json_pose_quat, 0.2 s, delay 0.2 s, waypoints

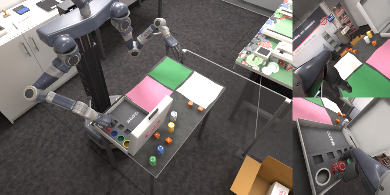R 391 -279 66, 0 0 -100, 77 64 0, 31, tips 16 24 124, 24 69 126, 6 72 125, -10 43 56, -22 42 51. L 407 360 203, 33 -9 -94, -91 24 -34, 96, tips 15 12 123, 21 -106 124, 4 -106 125, -13 -107 122, -28 -104 102. Base. Camera 1052 -637 1284, -40 45 -80, 76 65 -2
{"right": {"position": [0.391, -0.279, 0.066], "rotation": [0.001, 0.422, 0.907, 0.001], "gripper": 0.031, "thumb": [0.016, 0.024, 0.124], "index": [0.024, 0.069, 0.126], "middle": [0.006, 0.072, 0.125], "ring": [-0.010, 0.043, 0.056], "little": [-0.022, 0.042, 0.051]}, "left": {"position": [0.407, 0.360, 0.203], "rotation": [0.104, -0.600, 0.782, -0.136], "gripper": 0.096, "thumb": [0.015, 0.012, 0.123], "index": [0.021, -0.106, 0.124], "middle": [0.004, -0.106, 0.125], "ring": [-0.013, -0.107, 0.122], "little": [-0.028, -0.104, 0.102]}, "base": [0.000, 0.000, 0.000]}

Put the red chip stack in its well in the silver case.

{"right": {"position": [0.391, -0.279, 0.065], "rotation": [-0.003, 0.428, 0.904, 0.002], "gripper": 0.041, "thumb": [0.016, 0.018, 0.124], "index": [0.024, 0.075, 0.126], "middle": [0.006, 0.078, 0.125], "little": [-0.021, 0.041, 0.051]}, "left": {"rotation": [0.110, -0.601, 0.781, -0.131]}}
